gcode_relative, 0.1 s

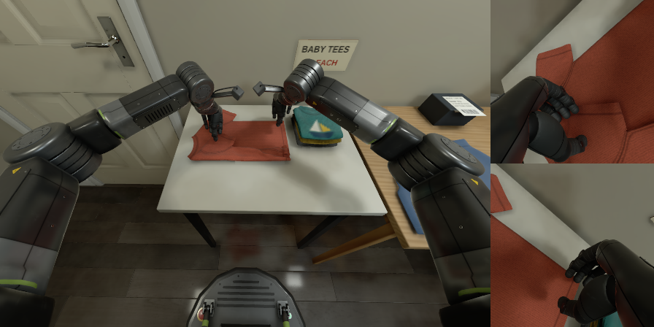R 670 -107 831, 0 0 -100, 100 7 0, 29, tips 15 25 124, 21 68 125, 4 69 125, -12 69 121, -28 71 109. L 616 109 806, -26 1 -96, -96 5 26, 33, tips 15 -23 124, 21 -70 126, 4 -71 125, -12 -71 122, -27 -73 110. Base. Camera 169 1 1238, 59 1 -81, 1 -100 0

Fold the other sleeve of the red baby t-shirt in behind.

T1 G91 G1 X1.4 Y-0.1 Z-0.7
T2 G91 G1 X5.2 Y0.7 Z-0.1 A0.0 B0.0 C0.0 S33.4
